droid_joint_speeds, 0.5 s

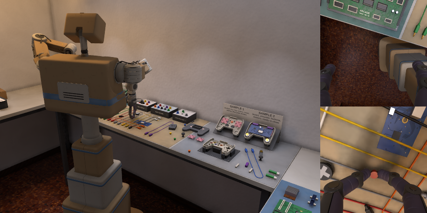R joints 87 -8 -124 60 -58 13 -18, 426 -74 19, 0 0 -100, -100 -1 0, 11, tips 0 -13 146, 0 14 146. L joints 127 47 -125 127 -70 15 -105, 316 316 201, 0 0 -100, 0 -100 0, 126, tips 0 75 146, 0 -74 147. Torso joints 586. Base. Camera -1263 -894 793, 88 32 -35, 34 -94 0

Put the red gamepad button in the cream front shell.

[0.18, 0.22, 0.14, 0.42, -0.10, -0.08, 0.11, 0.93, 0.000, 0.000, 0.000, 0.000, 0.000, 0.000, 0.00, 0.00, 0.00, 0.00, 0.00, 0.00, 0.00, 0.00, 0.000, 0.000, 0.000, 0.000, 0.000, 0.000, 0.000, 0.000, 0.000, 0.000]
